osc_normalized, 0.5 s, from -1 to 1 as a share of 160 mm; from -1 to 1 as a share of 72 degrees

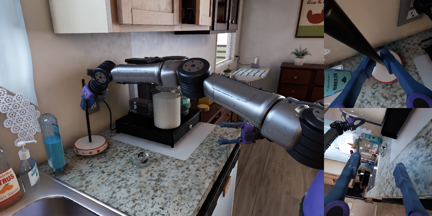R 500 202 78, 21 98 0, 0 0 -100, 65. L 653 748 212, 55 44 -71, 63 -78 0, 11. Camera -247 649 496, 91 -22 -34, -25 -97 -2

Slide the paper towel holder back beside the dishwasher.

[0.002, 0.002, -0.003, 0.000, 0.000, 0.000, -0.30, 0.000, 0.009, -0.077, 0.000, 0.000, 0.000, 0.99]
